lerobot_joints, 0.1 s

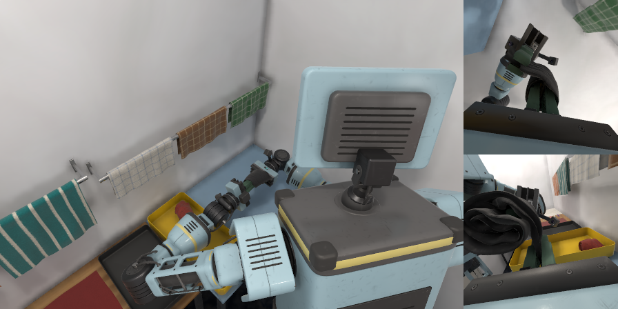R joints 64 -7 -38 55 111 -88 95, 437 152 210, -54 84 0, 84 54 1, 6. L joints 37 65 -46 131 -131 -7 -62, 421 132 262, 55 -83 8, 26 26 93, 6. Torso joints 463. Base. Camera -264 391 1099, 70 -17 -70, -21 -98 2
{"right_j1.pos": 64.5, "right_j2.pos": -7.2, "right_j3.pos": -38.3, "right_j4.pos": 55.0, "right_j5.pos": 111.4, "right_j6.pos": -87.7, "right_j7.pos": 95.3, "right_grip.pos": 5, "left_j1.pos": 37.4, "left_j2.pos": 64.6, "left_j3.pos": -46.0, "left_j4.pos": 131.0, "left_j5.pos": -131.2, "left_j6.pos": -6.6, "left_j7.pos": -62.1, "left_grip.pos": 6, "t1.pos": 463.4, "forward.pos": 0.0, "left.pos": 0.0, "turn_left.pos": 0.0}

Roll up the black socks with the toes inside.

{"right_j1.pos": 64.4, "right_j2.pos": -7.2, "right_j3.pos": -38.3, "right_j4.pos": 54.6, "right_j5.pos": 111.4, "right_j6.pos": -87.8, "right_j7.pos": 95.0, "right_grip.pos": 24, "left_j1.pos": 37.3, "left_j2.pos": 64.6, "left_j3.pos": -46.0, "left_j4.pos": 131.0, "left_j5.pos": -131.3, "left_j6.pos": -6.6, "left_j7.pos": -62.2, "left_grip.pos": 3, "t1.pos": 463.4, "forward.pos": 0.0, "left.pos": 0.0, "turn_left.pos": 0.0}
